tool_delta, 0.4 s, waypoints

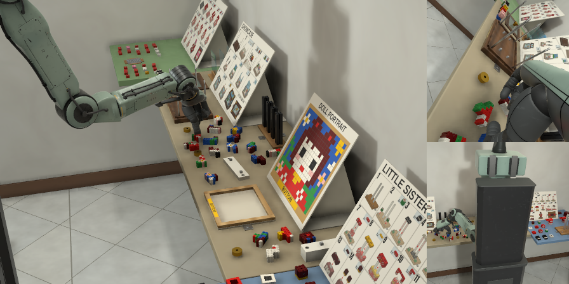R -90 900 2022, 25 97 2, 0 -2 100, 29, tips 22 22 129, 22 89 130, 8 52 90, -13 48 80. Base. Camera 940, -2 43 90, 100 5 0

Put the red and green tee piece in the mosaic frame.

R511497496500521501482t500513500i501490501m500500500r500500500
